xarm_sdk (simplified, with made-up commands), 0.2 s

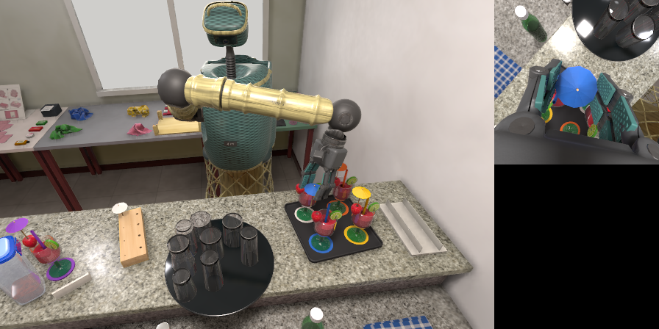R 636 322 1380, 21 -24 -95, -79 -62 -2, 53. Base. Camera 1267 190 1954, -79 -8 -61, -9 100 -2
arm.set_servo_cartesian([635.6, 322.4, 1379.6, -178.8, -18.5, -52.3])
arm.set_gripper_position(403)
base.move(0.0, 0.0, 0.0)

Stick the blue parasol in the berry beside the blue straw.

arm.set_servo_cartesian([635.6, 347.5, 1372.8, -178.3, -18.6, -53.4])
arm.set_gripper_position(380)
